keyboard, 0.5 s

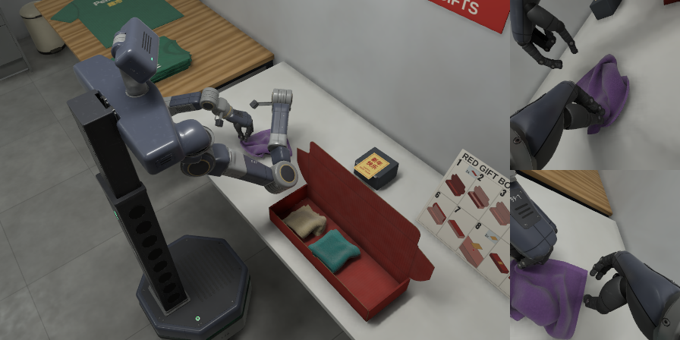R 0 1264 1396, 1 100 0, -4 0 100, 38, tips 15 21 124, 24 73 125, 6 74 126, -10 40 66, -21 39 60. L -141 1336 1389, 1 100 0, -100 1 -9, 0, tips 16 -38 127, 26 -50 126, 6 -51 127, -10 -43 56, -22 -42 51. Base. Camera 1382, -5 74 67, 100 7 0

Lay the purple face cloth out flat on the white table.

R> a1 f80 w54 k2 q12 j1 L> w1
